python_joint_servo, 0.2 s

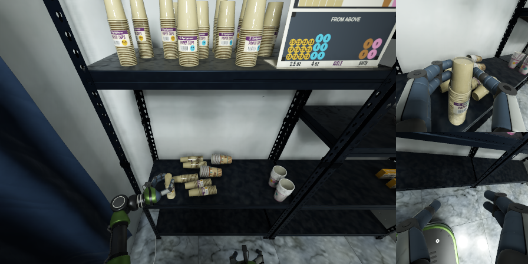R joints -5 -46 127 25 -48 70, 308 -218 595, 59 -32 -74, -10 -94 32, 81, tips 0 -50 145, 12 48 147, -12 48 147. L joints 18 0 94 89 -92 9, 588 158 753, 83 -55 -9, -55 -83 6, 35, tips 0 26 145, 12 -24 146, -12 -26 146. Torso joints 418. Base. Head 0 38. Camera 117 0 1437, 79 0 -62, 0 -100 0
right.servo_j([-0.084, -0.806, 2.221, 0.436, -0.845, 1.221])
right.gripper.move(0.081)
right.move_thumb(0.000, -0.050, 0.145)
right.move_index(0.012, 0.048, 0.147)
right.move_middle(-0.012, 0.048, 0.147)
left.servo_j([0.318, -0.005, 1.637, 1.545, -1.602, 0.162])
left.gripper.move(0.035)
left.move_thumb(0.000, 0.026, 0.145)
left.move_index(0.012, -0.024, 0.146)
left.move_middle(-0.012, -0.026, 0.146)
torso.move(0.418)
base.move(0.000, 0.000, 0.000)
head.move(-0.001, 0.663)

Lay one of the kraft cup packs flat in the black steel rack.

right.move_thumb(0.000, -0.049, 0.145)
left.servo_j([0.340, 0.013, 1.547, 1.561, -1.708, 0.014])
left.gripper.move(0.020)
left.move_thumb(0.000, 0.012, 0.141)
left.move_index(0.012, -0.011, 0.142)
left.move_middle(-0.012, -0.014, 0.143)
